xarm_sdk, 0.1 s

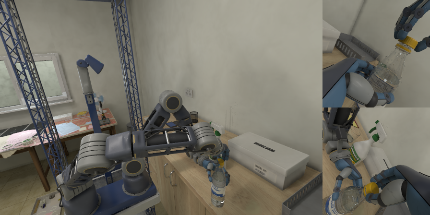R 500 417 1130, -1 14 -99, -38 92 13, 24, tips 10 29 105, 20 65 108, 2 66 110, -10 70 102. L 494 427 1028, 79 -59 -17, -60 -80 -2, 48, tips 15 -11 105, 17 -71 105, 3 -71 105, -10 -70 102. Camera 882 20 1540, -87 39 -30, 43 90 -9
right.set_servo_cartesian([500.1, 417.4, 1130.2, 172.3, 2.4, -157.9])
right.set_gripper_position(252)
right.move_thumb(9.5, 29.0, 105.1)
right.move_index(19.9, 64.7, 108.1)
right.move_middle(1.7, 66.3, 109.9)
right.move_ring(-10.5, 69.6, 102.3)
left.set_servo_cartesian([494.2, 427.2, 1027.8, -174.0, -80.0, -42.9])
left.set_gripper_position(503)
left.move_thumb(14.8, -10.5, 104.6)
left.move_index(17.0, -70.9, 105.2)
left.move_middle(3.5, -70.6, 105.5)
left.move_ring(-10.3, -70.1, 102.3)

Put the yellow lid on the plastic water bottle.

right.set_servo_cartesian([499.0, 417.9, 1129.7, 172.1, 2.5, -167.9])
right.set_gripper_position(96)
right.move_thumb(11.0, 36.9, 103.6)
right.move_index(18.7, 59.9, 107.4)
right.move_middle(2.2, 58.8, 108.6)
right.move_ring(-10.5, 69.3, 102.3)
left.set_servo_cartesian([494.3, 427.3, 1027.7, -174.0, -80.0, -42.9])
left.set_gripper_position(350)
left.move_thumb(16.6, -50.6, 90.6)
left.move_index(16.7, -45.1, 100.2)
left.move_middle(4.1, -56.0, 102.4)
left.move_ring(-10.3, -66.0, 101.6)
